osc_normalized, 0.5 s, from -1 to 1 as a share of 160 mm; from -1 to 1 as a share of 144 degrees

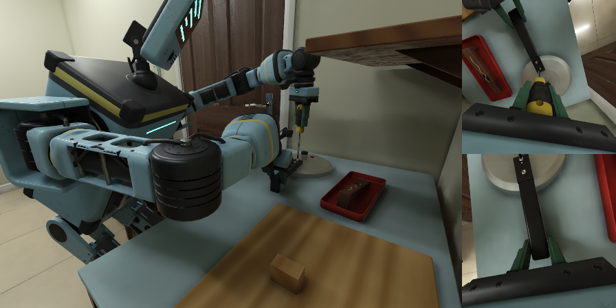R 538 63 41, 20 42 -88, 90 -44 0, 32. L 611 207 201, 1 1 -100, -44 90 0, 33. Base. Camera 530 -571 349, -22 92 -33, 98 22 -3

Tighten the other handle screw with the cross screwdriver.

[0.000, 0.000, 0.000, 0.000, 0.000, 0.000, 1.00, -0.002, -0.001, 0.001, 0.003, -0.002, 0.440, 1.00, 0.000, 0.000, 0.000]
